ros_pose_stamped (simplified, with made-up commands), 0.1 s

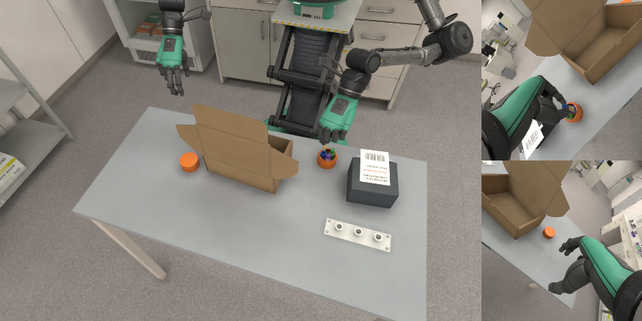R 485 -263 167, 0 0 -100, 97 25 0, 73, tips 15 2 125, 24 91 125, 6 91 125, -10 40 66, -22 39 59. L 488 195 92, 0 0 -100, -98 19 0, 1, tips 15 -34 124, 16 -56 126, 6 -45 63, -10 -43 56, -22 -42 51. Base. Camera 1054 270 747, -50 -32 -80, -43 90 -9
right_pose: {position: {x: 0.4851, y: -0.2634, z: 0.1667}, orientation: {x: -0.612, y: -0.791, z: 0.001, w: 0.000}}
right_gripper: {position: 0.0732}
right_thumb: {thumb_x: 0.0149, thumb_y: 0.0025, thumb_z: 0.1246}
right_index: {index_x: 0.0243, index_y: 0.0906, index_z: 0.1255}
right_middle: {middle_x: 0.0060, middle_y: 0.0907, middle_z: 0.1250}
right_ring: {ring_x: -0.0098, ring_y: 0.0399, ring_z: 0.0658}
right_little: {little_x: -0.0217, little_y: 0.0388, little_z: 0.0594}
left_pose: {position: {x: 0.4883, y: 0.1950, z: 0.0923}, orientation: {x: 0.634, y: -0.773, z: -0.002, w: 0.000}}
left_gripper: {position: 0.0012}
left_thumb: {thumb_x: 0.0155, thumb_y: -0.0343, thumb_z: 0.1243}
left_index: {index_x: 0.0160, index_y: -0.0563, index_z: 0.1257}
left_middle: {middle_x: 0.0065, middle_y: -0.0447, middle_z: 0.0631}
left_ring: {ring_x: -0.0100, ring_y: -0.0431, ring_z: 0.0558}
left_little: {little_x: -0.0218, little_y: -0.0416, little_z: 0.0508}
base: {forward: 0.0000, left: 0.0000, turn_left: 0.000}

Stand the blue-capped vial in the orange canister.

right_pose: {position: {x: 0.4853, y: -0.2633, z: 0.1665}, orientation: {x: -0.612, y: -0.791, z: 0.000, w: 0.000}}
right_thumb: {thumb_x: 0.0149, thumb_y: 0.0026, thumb_z: 0.1247}
right_index: {index_x: 0.0243, index_y: 0.0908, index_z: 0.1255}
right_middle: {middle_x: 0.0059, middle_y: 0.0905, middle_z: 0.1250}
right_ring: {ring_x: -0.0098, ring_y: 0.0404, ring_z: 0.0659}
right_little: {little_x: -0.0211, little_y: 0.0390, little_z: 0.0590}
left_pose: {position: {x: 0.4894, y: 0.1956, z: 0.0899}, orientation: {x: 0.634, y: -0.773, z: -0.003, w: 0.004}}
left_gripper: {position: 0.0000}
left_thumb: {thumb_x: 0.0171, thumb_y: -0.0457, thumb_z: 0.1210}
left_index: {index_x: 0.0180, index_y: -0.0445, index_z: 0.1215}
left_ring: {ring_x: -0.0101, ring_y: -0.0434, ring_z: 0.0557}
left_little: {little_x: -0.0214, little_y: -0.0416, little_z: 0.0507}
